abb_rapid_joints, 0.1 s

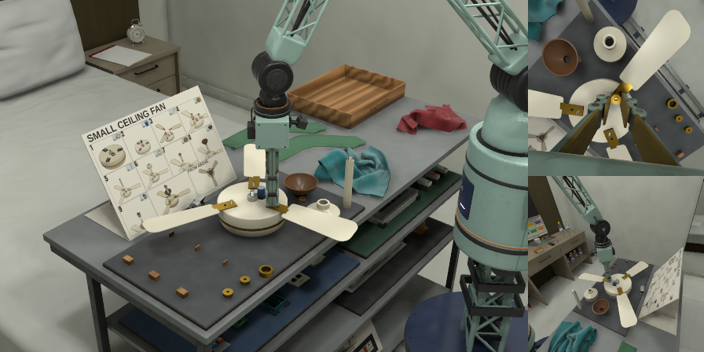R joints -16 38 116 -1 26 -165, 681 187 919, -1 -1 -100, -4 100 -1, 23. Torso joints 148. Base. Camera 627 1719 1885, 4 -86 -51, -100 -5 0
MoveAbsJ [-16.2,37.9,116.4,-0.6,26.2,-165.4], vmax, fine, tool0;
g_MoveTo 23.4;
Set_torso [148.3];
Set_base [0.0,0.0,0.0];

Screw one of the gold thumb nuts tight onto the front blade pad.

MoveAbsJ [-16.2,37.8,116.5,-0.7,25.8,-161.1], vmax, fine, tool0;
g_MoveTo 9.7;
Set_base [0.0,0.1,0.0];
